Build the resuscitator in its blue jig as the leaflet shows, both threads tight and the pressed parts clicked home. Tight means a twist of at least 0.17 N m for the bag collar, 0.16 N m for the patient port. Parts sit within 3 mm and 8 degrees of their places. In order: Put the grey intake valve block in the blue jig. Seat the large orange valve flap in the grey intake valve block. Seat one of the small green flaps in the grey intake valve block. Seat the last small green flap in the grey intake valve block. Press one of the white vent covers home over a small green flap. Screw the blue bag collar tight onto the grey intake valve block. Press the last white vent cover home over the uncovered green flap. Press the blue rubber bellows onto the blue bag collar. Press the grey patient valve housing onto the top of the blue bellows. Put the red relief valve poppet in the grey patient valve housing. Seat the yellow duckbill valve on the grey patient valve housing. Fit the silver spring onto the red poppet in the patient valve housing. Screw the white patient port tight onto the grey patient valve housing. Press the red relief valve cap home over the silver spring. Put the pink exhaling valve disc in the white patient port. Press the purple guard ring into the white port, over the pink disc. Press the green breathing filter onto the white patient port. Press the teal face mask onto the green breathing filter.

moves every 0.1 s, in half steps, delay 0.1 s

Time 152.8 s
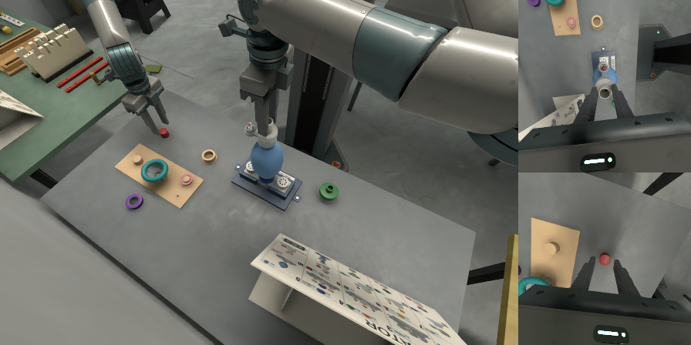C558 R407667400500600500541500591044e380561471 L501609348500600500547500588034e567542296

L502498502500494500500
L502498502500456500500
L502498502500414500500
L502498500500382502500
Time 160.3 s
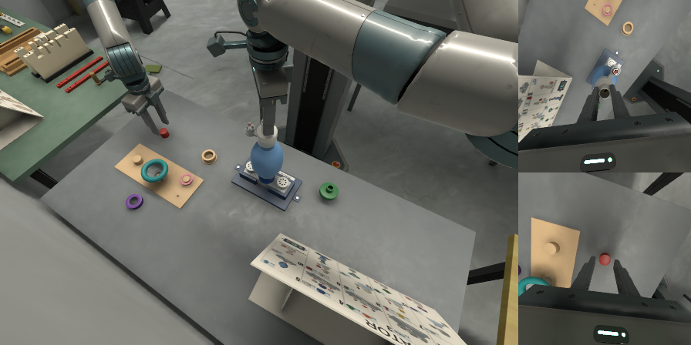C558 R407667400500600500541500591044e380561471 L501610348500600500478500597026e567543296

hold
hold
R502514500 L504498502500498500514
R502528500 L504498502500498500510
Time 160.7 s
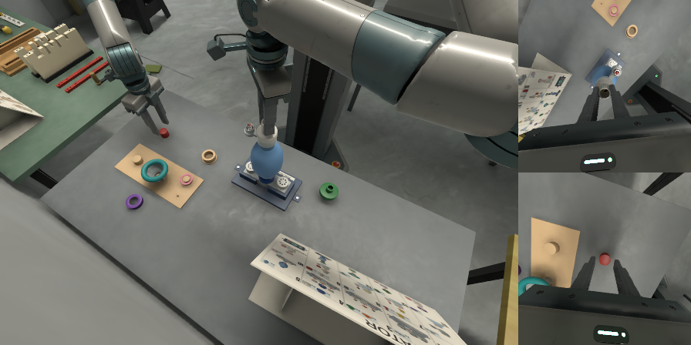C558 R407667400500600500541500591044e380561471 L501610348500600500473500596025e567543296

R502536502
R502532502 L502496500
R502522500 L502480500
R502512500 L502464500
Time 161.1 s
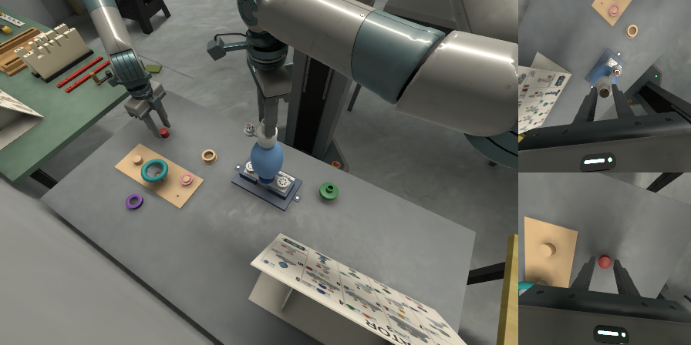C558 R407672400500600500541500591044e381563469 L501610348500600500472500596035e567543296

L504466500
hold
L504492500
R502498500500500500460
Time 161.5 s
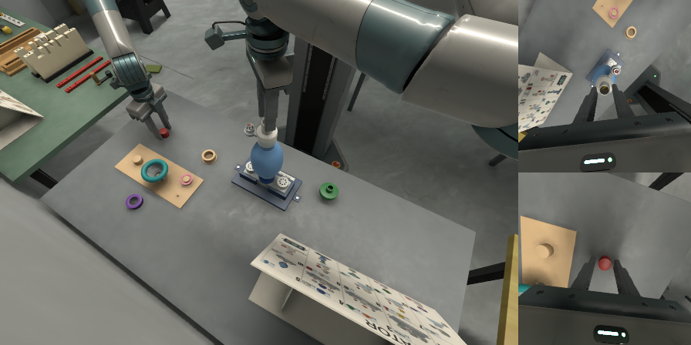C558 R407674400500600500541500591044e381564469 L501605348500600500472500596035e567539296

R502498500500500500460
R502498500500500500471
hold
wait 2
R504476500 L510482499
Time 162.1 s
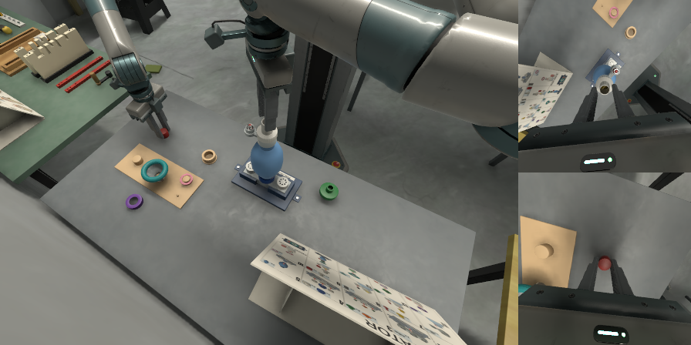C558 R407674400500600500541500591029e381564469 L501605348500600500472500596035e567539296

R508450497500498500500 L523468496500498502500
R523418489500494500500 L547462491500496502500
R542400481500490500500 L572472484500494500500
R562390469500488500500e491464469 L597504479500492500500
